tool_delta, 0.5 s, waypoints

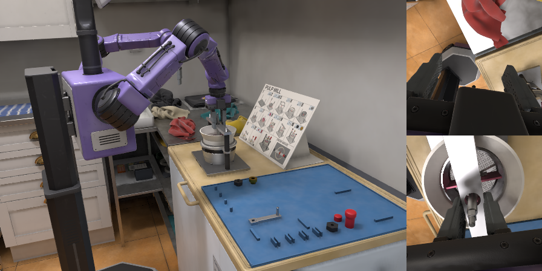R 45 399 1308, 0 100 0, 96 0 27, 30. L -179 275 1671, 0 100 0, 95 0 -31, 94. Base. Camera 567, -1 32 95, 100 5 0

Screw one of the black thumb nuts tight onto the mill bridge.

R500500490500500500512 L500500500
